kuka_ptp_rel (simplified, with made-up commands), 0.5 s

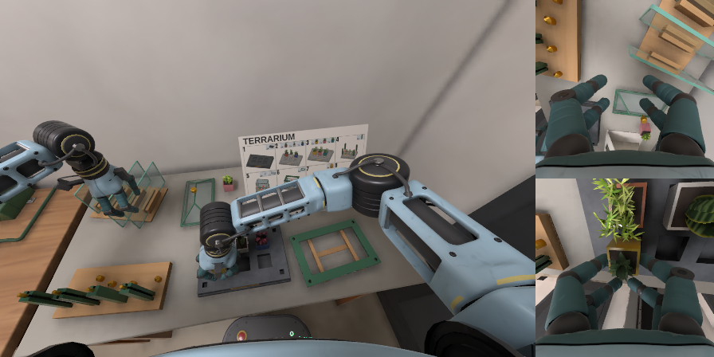R joints 76 1 -103 99 -102 69 4, 276 124 77, -12 17 -98, 10 -98 -18, 33, tips 19 -25 131, 19 25 131, -19 11 128, -19 -11 128. L joints 68 76 -72 105 -96 88 44, 444 379 170, 0 0 -100, 96 28 0, 46, tips 19 31 132, 19 -31 131, -19 -30 131, -19 30 131. Torso joints 762. Base. Head -3 51. Camera 130 -1 637, 63 -3 -77, -5 -100 0

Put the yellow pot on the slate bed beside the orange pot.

R: PTP_REL {A1 -1.77, A2 -0.92, A3 -2.06, A4 -2.25, A5 -1.50, A6 -1.34, A7 -0.47}
R: GRIP(18.0)
R: SET_thumb({thumb_x 0.0, thumb_y 0.0, thumb_z 0.1})
R: SET_index({index_x 0.0, index_y 0.2, index_z 0.1})
R: SET_middle({middle_x 0.0, middle_y 0.5, middle_z 0.0})
R: SET_ring({ring_x 0.0, ring_y -0.5, ring_z 0.0})
L: GRIP(45.7)
